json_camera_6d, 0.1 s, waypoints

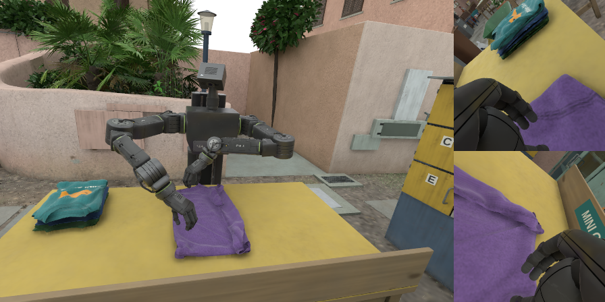R -141 236 723, -5 94 33, 99 10 -13, 27, tips 12 20 104, 18 59 105, 4 59 105, -11 60 102, -23 61 92. L -155 145 982, -8 95 32, 88 -8 47, 28, tips 13 -19 104, 18 -59 105, 3 -60 105, -10 -60 102, -23 -62 92. Base. Camera 1329, 7 -94 -32
{"right": {"position": [-0.141, 0.236, 0.723], "rotation": [0.160, -0.316, 0.935, 0.986, 0.104, -0.134], "gripper": 0.027, "thumb": [0.012, 0.020, 0.104], "index": [0.018, 0.059, 0.105], "middle": [0.004, 0.059, 0.105], "ring": [-0.011, 0.060, 0.102], "little": [-0.023, 0.061, 0.092]}, "left": {"position": [-0.155, 0.145, 0.982], "rotation": [-0.467, -0.314, 0.827, 0.881, -0.085, 0.465], "gripper": 0.028, "thumb": [0.013, -0.019, 0.104], "index": [0.018, -0.059, 0.105], "middle": [0.003, -0.060, 0.105], "ring": [-0.010, -0.060, 0.102], "little": [-0.023, -0.062, 0.092]}, "base": [0.000, 0.000, 0.000]}

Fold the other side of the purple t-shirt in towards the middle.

{"right": {"position": [-0.137, 0.256, 0.697], "rotation": [0.142, -0.317, 0.938, 0.988, 0.101, -0.116], "gripper": 0.028, "thumb": [0.013, 0.019, 0.104], "index": [0.018, 0.060, 0.105], "middle": [0.004, 0.060, 0.105], "ring": [-0.010, 0.060, 0.102], "little": [-0.023, 0.061, 0.092]}, "left": {"position": [-0.226, 0.149, 0.997], "rotation": [-0.481, -0.317, 0.817, 0.872, -0.082, 0.482], "gripper": 0.028, "thumb": [0.013, -0.019, 0.105], "index": [0.018, -0.060, 0.105], "middle": [0.003, -0.060, 0.105], "ring": [-0.011, -0.062, 0.102], "little": [-0.023, -0.062, 0.092]}, "base": [0.000, 0.000, 0.000]}
